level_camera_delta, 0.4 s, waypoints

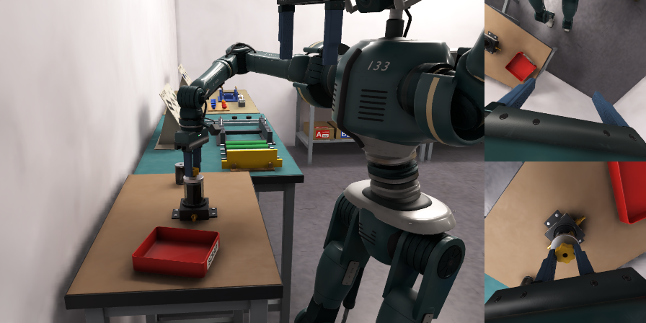R -141 390 1112, -1 100 0, -41 0 -91, 34. L 99 40 655, 0 100 0, 43 0 -90, 110. Base. Camera 527, 0 31 95, 100 0 0

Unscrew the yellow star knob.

R501501500502392499466 L500500500 B500499500
